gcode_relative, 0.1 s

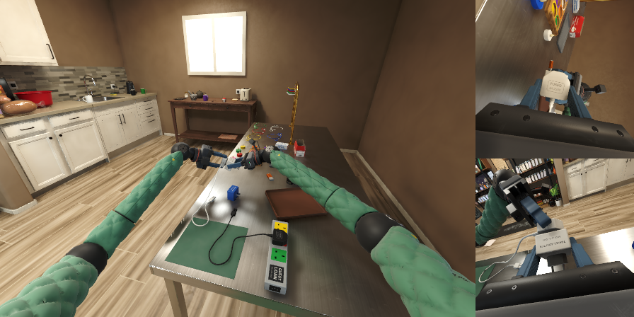R 984 215 114, -2 95 -32, 100 0 -9, 54. L 977 260 129, 45 -81 -37, 8 -38 92, 49. Camera 156 22 549, 89 17 -43, 19 -98 0

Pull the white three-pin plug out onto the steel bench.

T1 G91 G1 X-0.4 Y-5.7 Z-1.9 A0.0 B0.0 C0.0 S44.7
T2 G91 G1 X0.2 Y6.3 Z2.1 A0.1 B-0.1 C-0.2 S39.0
